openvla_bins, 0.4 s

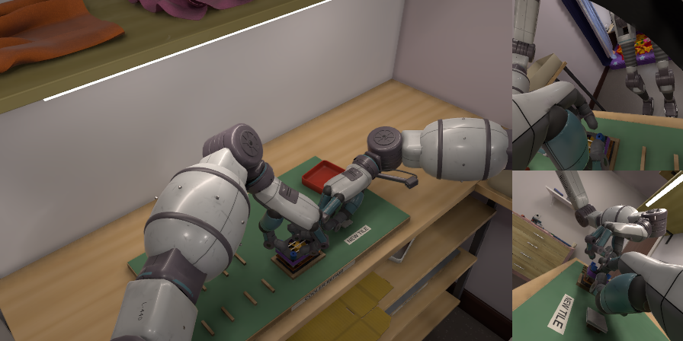R 151 138 1058, -43 88 21, -64 -13 -76, 0, tips 44 95 117, 41 142 147, 8 49 80. L 75 161 940, 3 78 63, -98 -9 16, 10, tips 25 -36 133, 26 -80 136, 9 -55 93. Base. Camera 799, -3 -78 -63

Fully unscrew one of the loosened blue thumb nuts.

128 128 128 129 128 128 0 128 128 128 128 124 129 128 128 128 128 138 135 128 129 129 22 128 128 128 128 128 128 128 128 128 128 128 128
